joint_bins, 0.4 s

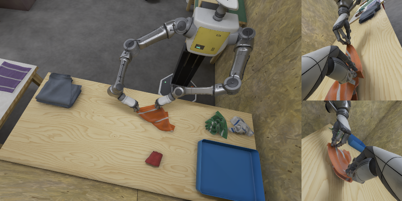R joints 40 65 -39 64 132 -70 -85, 643 -444 101, 10 32 -94, 28 90 34, 0, tips 19 49 132, 26 55 136, 7 60 135, -12 51 132. L joints 80 9 -102 83 29 -32 73, 575 -274 84, 8 -14 -99, -51 84 -16, 0, tips 18 -45 133, 26 -58 135, 5 -57 136, -11 -52 131. Torso joints 772. Base. Camera 1046 -332 1150, -43 -1 -90, -18 98 8

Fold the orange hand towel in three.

128 129 128 129 128 128 129 0 128 128 128 128 128 128 128 128 128 128 128 128 128 131 129 131 126 129 127 0 128 128 128 128 128 128 128 128 128 128 128 128 128 128 128 128
